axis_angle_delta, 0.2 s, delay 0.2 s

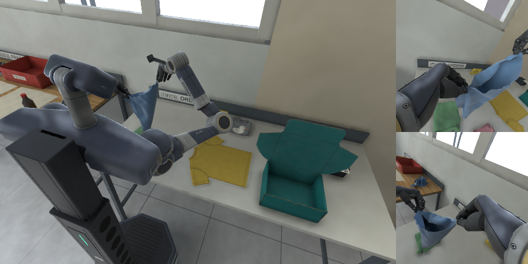R 492 -17 445, 6 43 -90, 85 45 27, 0, tips 14 42 125, 22 51 126, 4 48 125, -12 47 121, -28 49 110. L 460 171 322, 7 -84 -54, -99 0 -13, 0, tips 15 -40 126, 23 -52 126, 4 -52 127, -12 -47 122, -28 -49 109. Base. Camera -334 -491 923, 72 22 -66, 33 -94 4

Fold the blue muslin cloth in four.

right position: -0.3 0.0 -0.2; rotation: -0.15 -0.01 -0.99 2.9; thumb: 0.2 1.0 -0.3; index: -0.1 -0.6 -0.2; middle: 0.0 -0.3 -0.2; ring: 0.0 0.1 0.0; little: 0.0 0.1 0.0
left position: 0.0 0.6 0.7; rotation: 0.96 -0.27 0.10 1.4; thumb: 0.1 -1.5 -0.5; index: -0.2 1.0 -0.4; middle: 0.0 0.6 -0.3; ring: 0.0 -0.1 0.0; little: 0.0 0.0 0.0
base: 0.0 0.0 0.0
